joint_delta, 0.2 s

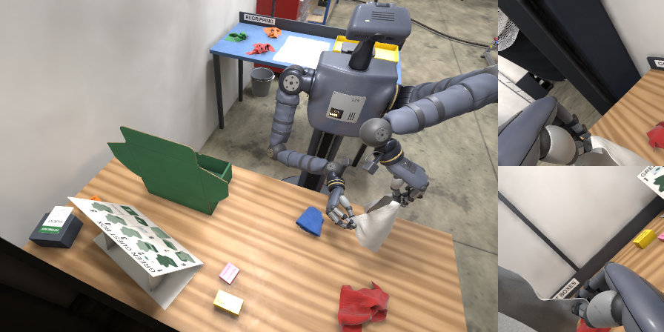R joints 17 4 -54 110 -45 -56 138, 530 99 221, 64 76 -13, 77 -64 3, 0, tips 15 43 124, 21 51 126, 2 47 125, -12 47 122, -27 49 110. L joints 136 14 -126 97 99 -105 135, 520 176 386, 7 22 -97, -28 -93 -23, 0, tips 14 -37 125, 21 -51 126, 2 -50 127, -13 -47 122, -28 -49 109. Torso joints 723. Base. Camera 1003 -134 962, -62 -18 -76, -30 95 2

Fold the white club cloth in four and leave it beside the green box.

R511521497526553491457500t505536479i498478489m503490494r500501500l500500500 L514543503565456537466500t506460478i498523489m503513492l500500500 B500500500
